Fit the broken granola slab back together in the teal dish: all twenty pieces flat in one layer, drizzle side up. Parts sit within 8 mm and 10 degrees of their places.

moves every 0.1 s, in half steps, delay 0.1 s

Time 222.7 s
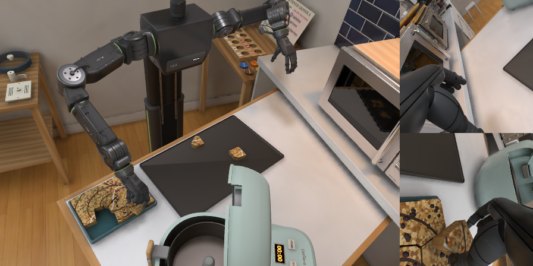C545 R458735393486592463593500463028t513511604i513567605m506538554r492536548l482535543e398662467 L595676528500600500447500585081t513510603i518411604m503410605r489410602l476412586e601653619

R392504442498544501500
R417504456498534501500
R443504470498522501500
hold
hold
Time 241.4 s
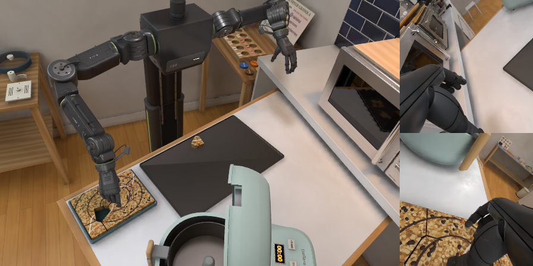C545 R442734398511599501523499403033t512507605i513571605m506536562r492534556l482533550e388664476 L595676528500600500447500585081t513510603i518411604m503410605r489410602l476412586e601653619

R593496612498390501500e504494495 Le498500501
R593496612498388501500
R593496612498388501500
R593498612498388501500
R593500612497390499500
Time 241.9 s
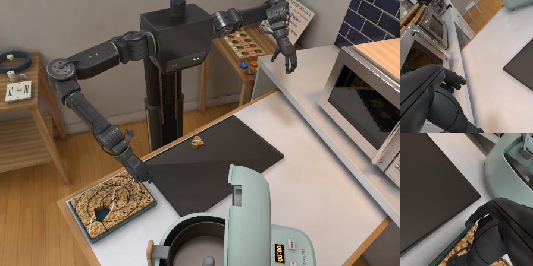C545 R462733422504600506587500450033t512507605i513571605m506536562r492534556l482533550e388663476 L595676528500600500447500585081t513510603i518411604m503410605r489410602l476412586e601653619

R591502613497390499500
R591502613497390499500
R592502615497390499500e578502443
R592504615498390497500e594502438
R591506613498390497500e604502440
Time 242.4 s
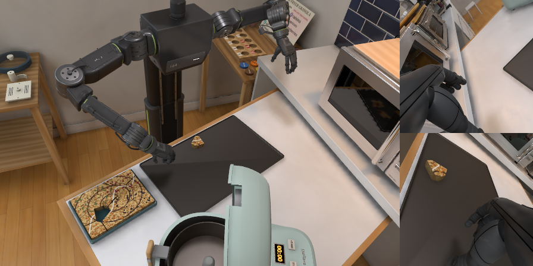C545 R480733443498600505597501523033t512507605i513571605m506536562r492534556l482533550e398664468 L595676528500600500447500585081t513510603i518411604m503410605r489410602l476412586e601653619

R590508614498390497500e615508443
R590508614498390497500e628508446
R589508613498392497500
R581508603498400497500
R572508592498412497500
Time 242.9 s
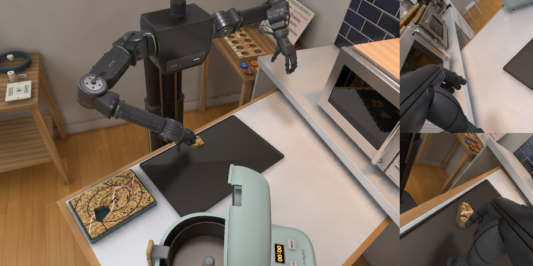C545 R496735463498600501562500579033t512507605i513571605m506536562r492534556l482533550e420664456 L595676528500600500447500585081t513510603i518411604m503410605r489410602l476412586e601653619

R557508573500430496500
R539508556501448497500
R522506534501468497500
hold
hold
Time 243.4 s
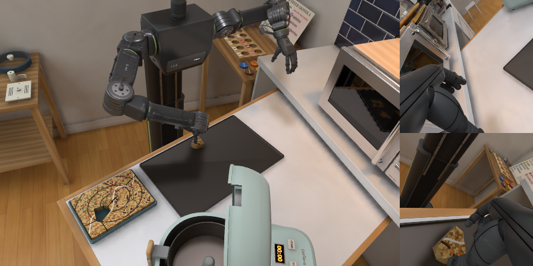C545 R509736478500600500513500599033t512507605i513571605m506536562r492534556l482533550e440668453 L595676528500600500447500585081t513510603i518411604m503410605r489410602l476412586e601653619

R498500501500498500500
R498498501
hold
Rt500498500i500503500
R496504500t500492500i500508500
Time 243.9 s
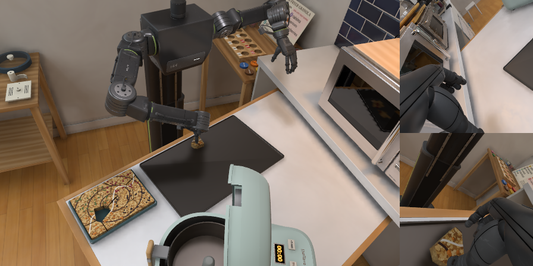C545 R510737480500600500508500600033t512507605i513571605m506536562r492534556l482533550e442668453 L595676528500600500447500585081t513510603i518411604m503410605r489410602l476412586e601653619

R495508499
R495512499
R497512499e507504500
R498514501e507502500
R498514501
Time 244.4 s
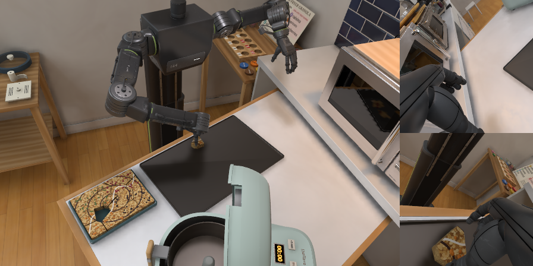C545 R510738479500600500508500600045t512500605i513578605m506536562r492534556l482533550e442669453 L595676528500600500447500585081t513510603i518411604m503410605r489410602l476412586e601653619

R498522501
R497528502
R497524502
hold
hold
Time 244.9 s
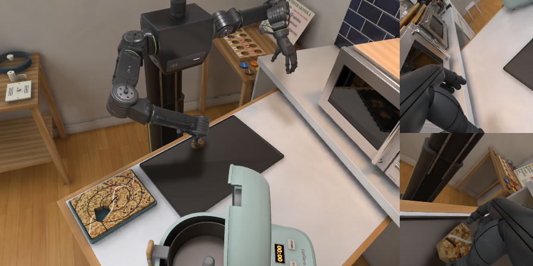C545 R510743479500600500508500600045t512499605i513578605m506536562r492534556l482533550e443670454 L595676528500600500447500585081t513510603i518411604m503410605r489410602l476412586e601653619

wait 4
R497500499
hold
hold
hold
Rt500502500i500496500
Rt500505500i500494500
Ri500494500
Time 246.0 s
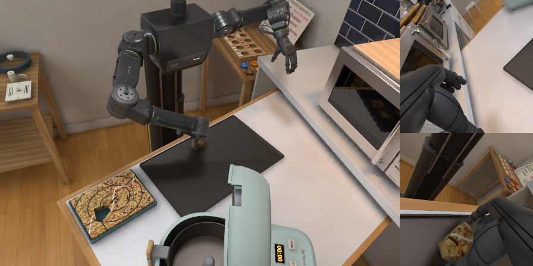C545 R510744479500600500509500600043t512500605i513576605m506536562r492534556l482533550e443671454 L595676528500600500447500585081t513510603i518411604m503410605r489410602l476412586e601653619

Rt500504500i500494500
Rt500504500i500494500
Rt500502500i500497500
Rt501507500i501493500m500500498r500500498l500500499
Rt501508500i501493500m500500497l501500498
R496496500t501509500i501491500r500500497
R496480500t500508500i500491500m500500497l501500498
R495462499500502500500m500500497r500500498l500500498
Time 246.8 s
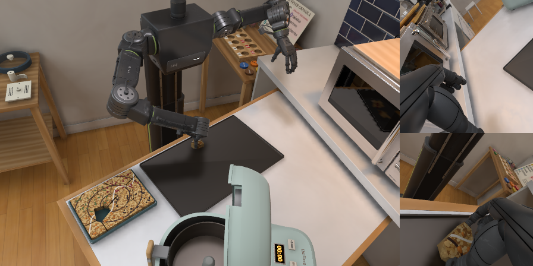C545 R509744479500600500509500600037t513505604i513571605m506536560r492534554l483533548e443671454 L595676528500600500447500585081t513510603i518411604m503410605r489410602l476412586e601653619

R488450491500510500500r500500498l500500498
R478450478500522500500m500500497r500500498l500500498e458468499
R461462460500542500500
R445476442500560500500r500501498l500501499
R428486424500578500500m500501499l500501499
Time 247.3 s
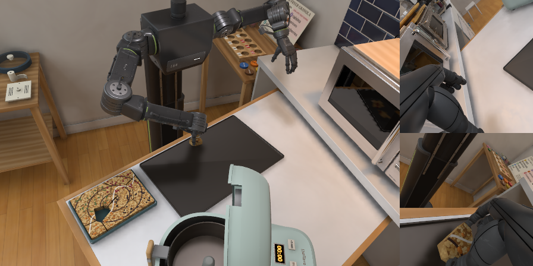C545 R507736476500600500519500598036t512504604i512571605m506536556r492533551l482533545e436666454 L595676528500600500447500585081t513510603i518411604m503410605r489410602l476412586e601653619

R415490410500592500500
R409492403500600500500e360488547
R405494400500604500500e372490554
R407496399500606500500r500501499l500501499e382492560
R407496399500606500500e395492561
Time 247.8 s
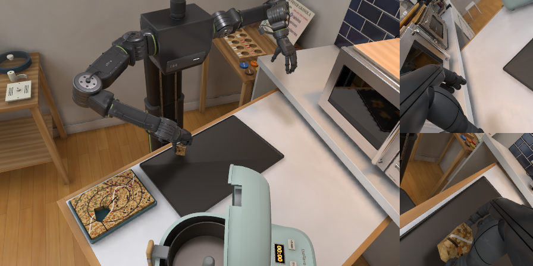C545 R493734461500600500566500575037t512504604i512571605m506537555r492534549l482534544e410664460 L595676528500600500447500585081t513510603i518411604m503410605r489410602l476412586e601653619

R407496399500606500500e407496563
R406498398500606500500e421498560
R406498398500606500500e433498555
R406500398498606501500
R407500399498606501500
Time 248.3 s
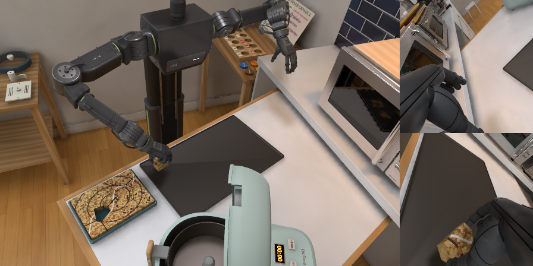C545 R475733440500600501599500511037t512504604i512571605m506537555r492535548l482535544e392663472 L595676528500600500447500585081t513510603i518411604m503410605r489410602l476412586e601653619

R408500398497606499500
R408500398497606499500
R407502397497606499500
R407502397498606501500
R407502397498608501500
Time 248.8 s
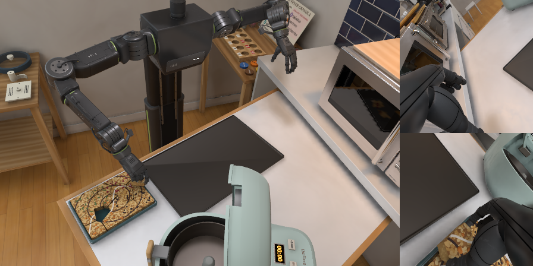C545 R456734420500600501582501442037t512504604i512571605m506537555r492535548l482535544e385663479 L595676528500600500447500585081t513510603i518411604m503410605r489410602l476412586e601653619

R407504397497608502500
R408506398497606502500
R417506405497598502500e537496460
R426504416498586504500
R442504432498570504500
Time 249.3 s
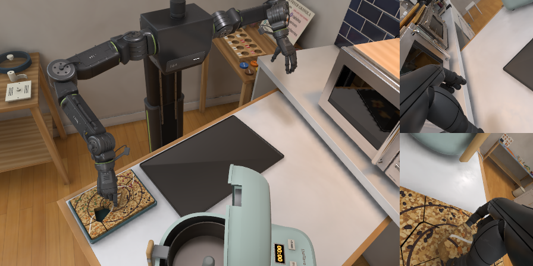C545 R436735398501600501516501401037t512504604i512571605m506537555r492535548l482535544e388664476 L595676528500600500447500585081t513510603i518411604m503410605r489410602l476412586e601653619

R457502451498552504500
R476502470498532501500
hold
R496498498498506501500t499508500
R498498501
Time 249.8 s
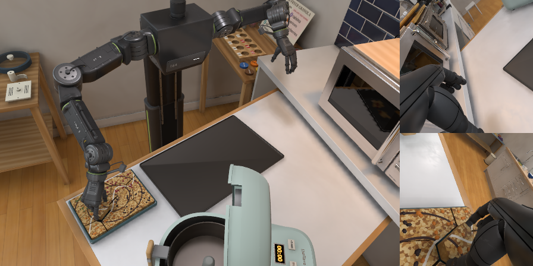C545 R428736388501600501482501402037t512504604i512571605m506537555r492535548l482535544e394664470 L595676528500600500447500585081t513510603i518411604m503410605r489410602l476412586e601653619

hold
hold
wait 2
R502498503
hold
hold
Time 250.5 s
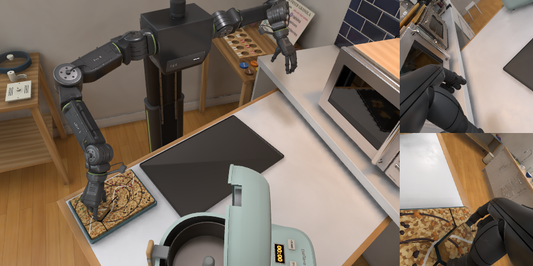C545 R428736387501600500481500402037t511504604i512571605m506537555r492535548l482535544e394664470 L595676528500600500447500585081t513510603i518411604m503410605r489410602l476412586e601653619

hold
R501498502498502501500
R501502502497504502500
R501508502
R501514502
R501514502
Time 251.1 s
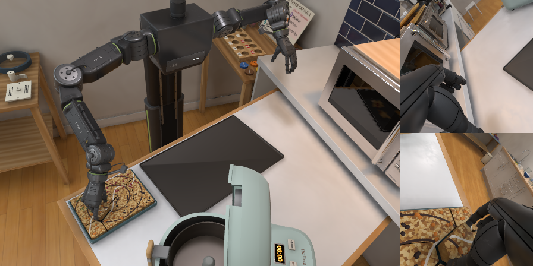C545 R428737387500600499479499402037t511504604i512571605m506537555r492535548l482535544e395664470 L595676528500600500447500585081t513510603i518411604m503410605r489410602l476412586e601653619

R498510501500502500500
R498510501t501508500
R498510501
R499508503
hold
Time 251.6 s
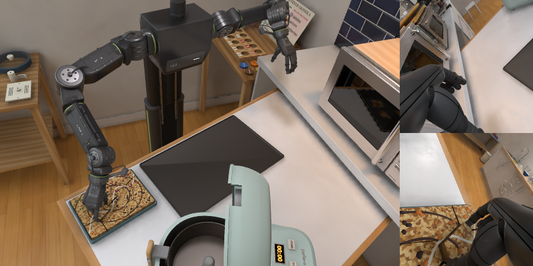C545 R428740387500600499478499402037t512504604i512571605m506537555r492535548l482535544e396665469 L595676528500600500447500585081t513510603i518411604m503410605r489410602l476412586e601653619

hold
hold
Rt501506500i501494500
Rt500502500i500498500
Rt500499500i500501500
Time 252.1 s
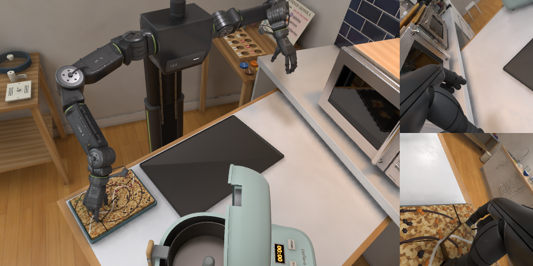C545 R428740387500600499478499402037t512504604i513571605m506537555r492535548l482535544e396665469 L595676528500600500447500585081t513510603i518411604m503410605r489410602l476412586e601653619

Rt500499500i500501500
Rt500498500i500502500
Rt500498500i500502500
Rt500495500i500507500m500500501r500500501l500500501
Rt500494500i500509500m500499504r500499504l500498502
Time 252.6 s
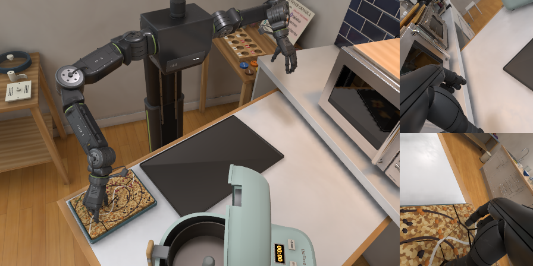C545 R428740387500600499478499402042t512501604i512574605m506537555r492535548l482535544e396665469 L595676528500600500447500585081t513510603i518411604m503410605r489410602l476412586e601653619

Rt501496500i500507500m500499506l501498503
Rl501498503
R498496501m500500504r500500503
R499486503r500500502
R499470503l500500502
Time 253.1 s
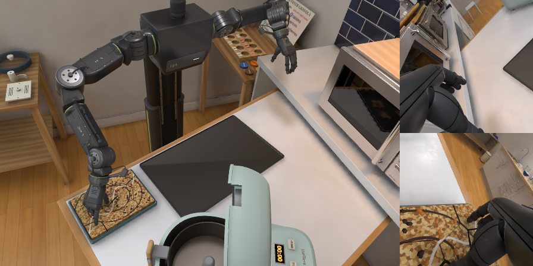C545 R428740387500600499478499402050t513496604i512582605m506536561r492534553l483532547e396665469 L595676528500600500447500585081t513510603i518411604m503410605r489410602l476412586e601653619

R500444512500498500500r500500502
R500422523502494499500
R499414542502490499500l500500501
R499414558503486498500
R499412574506482499500
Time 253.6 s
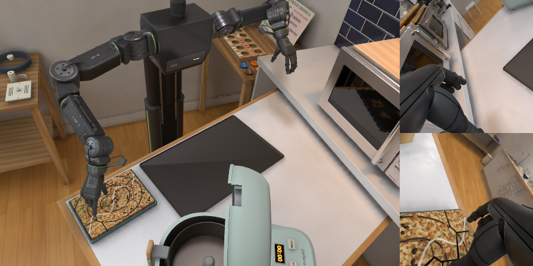C545 R428728391500600499481499402050t513497604i512582605m506536562r492534556l482532549e391663473 L595676528500600500447500585081t513510603i518411604m503410605r489410602l476412586e601653619

R499406586506480499500
R499400593507478500500
R499398598509476499500e451510570
R497396599509476499500e458516566
R499398598509476499500e466518557
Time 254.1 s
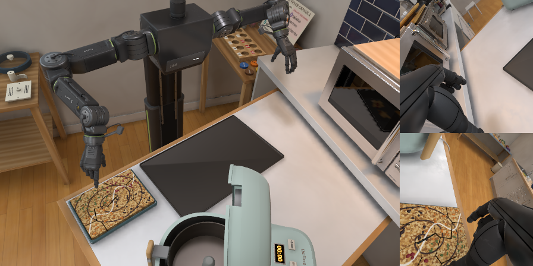C545 R428712405500600502493502400050t513497604i512582605m506536562r492534556l482532550e380662486 L595676528500600500447500585081t513510603i518411604m503410605r489410602l476412586e601653619

R499406591509478499500
R499416582507480500500
R499434566507484500500
R500450548504488500500e489492520
R499468531e493486511
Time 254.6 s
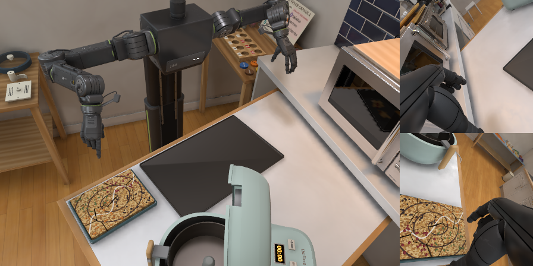C545 R428693423500600506508506401050t513497604i512582605m506536562r492534556l482532550e374665496 L595676528500600500447500585081t513510603i518411604m503410605r489410602l476412586e601653619

R501484518503496501500
hold
R500496504
hold
hold
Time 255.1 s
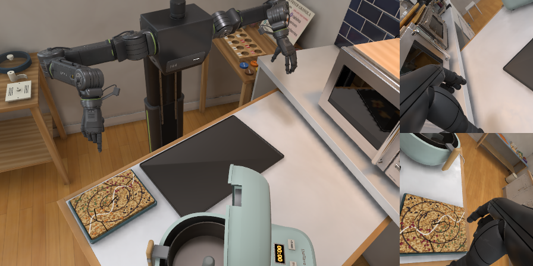C545 R428690426499600508511508401050t513497604i512582605m506536562r492534556l482532550e373664497 L595676528500600500447500585081t513510603i518411604m503410605r489410602l476412586e601653618

hold
hold
hold
hold
hold
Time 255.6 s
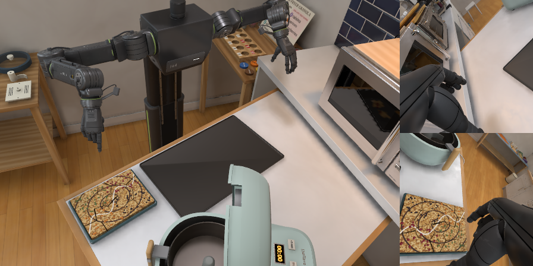C545 R428690426499600508511508401050t513497604i512582605m506536562r492534556l482532550e373664497 L595676528500600500447500585081t513510603i518411604m503410605r489410602l476412586e601653619

hold
hold
hold
hold
hold
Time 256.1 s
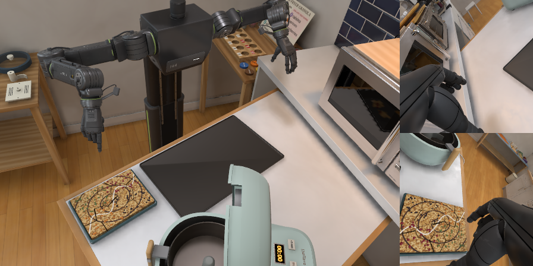C545 R428690426499600508511508401050t513497604i512582605m506536562r492534556l482532550e373664497 L595676528500600500447500585081t513510603i518411604m503410605r489410602l476412586e601653619

done
